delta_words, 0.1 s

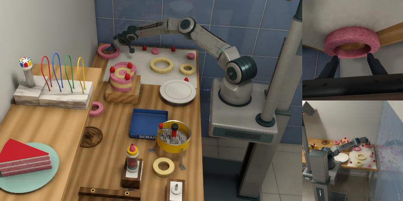R -208 1201 1859, -61 69 39, -54 -1 -84, 66. Base. Camera 2095, 2 66 75, 100 -3 0

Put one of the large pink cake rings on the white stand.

R left 2 down 3 away 2 B500500500
